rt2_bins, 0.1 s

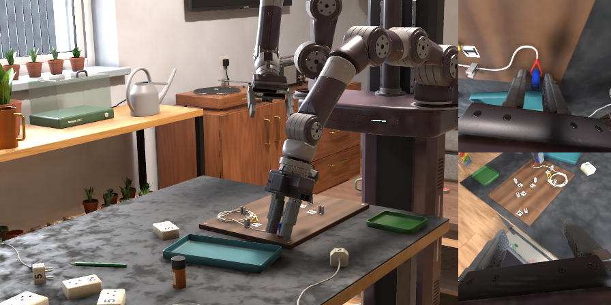R 285 -184 201, 60 50 -63, 71 -70 12, 94. L 669 104 28, 37 -5 -93, 14 99 0, 29. Base. Camera 1880 953 534, -76 -61 -22, -62 78 -3

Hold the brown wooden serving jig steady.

0 128 128 128 128 128 128 0 128 128 128 128 128 128 185 128 128 128
